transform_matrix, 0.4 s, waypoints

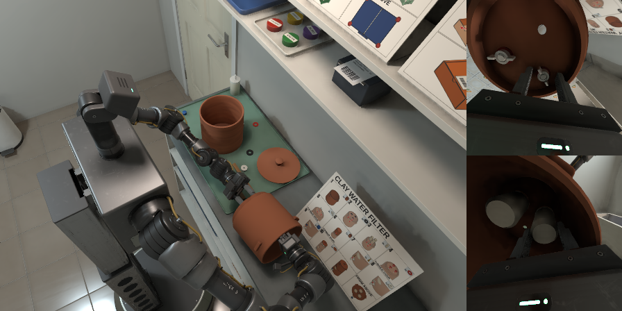R 433 -287 150, -6 100 -8, -19 6 98, 51. L 428 -163 142, 7 -99 8, 71 10 70, 47. Base. Camera 30 -645 1317, 32 49 -81, 85 -53 1
right matrix: -0.980 -0.192 -0.059 0.433 -0.073 0.064 0.995 -0.287 -0.188 0.979 -0.076 0.150; gripper: 0.051
left matrix: 0.705 0.706 0.067 0.428 -0.007 0.102 -0.995 -0.163 -0.709 0.701 0.077 0.142; gripper: 0.047
base: 0.000 0.000 0.000

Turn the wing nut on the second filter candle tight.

right matrix: -0.980 -0.192 -0.059 0.432 -0.070 0.051 0.996 -0.287 -0.188 0.980 -0.064 0.151; gripper: 0.041
left matrix: 0.710 0.701 0.068 0.428 -0.004 0.101 -0.995 -0.164 -0.704 0.706 0.074 0.142; gripper: 0.007
